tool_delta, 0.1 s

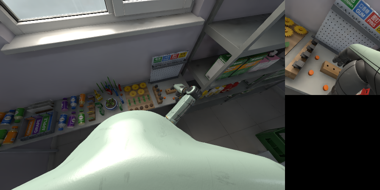R 286 735 433, 0 100 1, -14 -1 99, 115, tips 19 -13 148, 27 125 149, 5 126 150, -16 126 145. Base. Camera 1720, 0 86 51, 100 0 0

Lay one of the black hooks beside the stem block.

R500506503501500500500t500500500 B501500500
